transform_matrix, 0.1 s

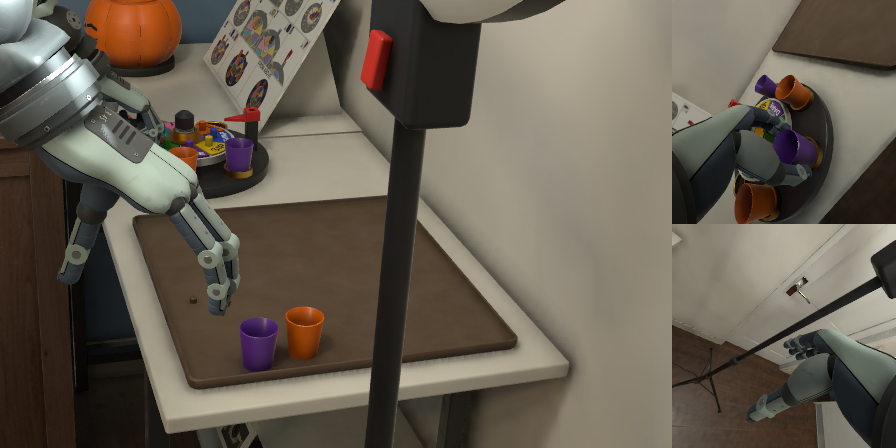R 425 -365 357, 0 0 -100, 100 0 0, 81, tips 13 -10 103, 18 89 104, 3 90 105, -11 90 102. L 165 541 56, 0 0 -100, -96 -28 0, 50, tips 12 -8 104, 20 -70 105, 5 -70 105, -8 -34 54. Base. Camera 583 -974 707, -6 90 -44, 99 9 6
right matrix: 0.000 1.000 -0.002 0.425 1.000 0.000 0.000 -0.365 0.000 -0.002 -1.000 0.357; gripper: 0.081; thumb: 0.013 -0.010 0.103; index: 0.018 0.089 0.104; middle: 0.003 0.090 0.105; ring: -0.011 0.090 0.102
left matrix: 0.277 -0.961 -0.001 0.165 -0.961 -0.277 0.000 0.541 -0.001 0.001 -1.000 0.056; gripper: 0.050; thumb: 0.012 -0.008 0.104; index: 0.020 -0.070 0.105; middle: 0.005 -0.070 0.105; ring: -0.008 -0.034 0.054
base: 0.000 0.000 0.000

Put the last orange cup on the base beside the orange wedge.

right matrix: 0.000 1.000 -0.002 0.426 1.000 0.000 0.000 -0.365 0.000 -0.002 -1.000 0.357
left matrix: 0.277 -0.961 -0.001 0.165 -0.961 -0.277 0.000 0.540 0.000 0.001 -1.000 0.067; thumb: 0.013 -0.007 0.104; middle: 0.005 -0.070 0.106; ring: -0.008 -0.033 0.055
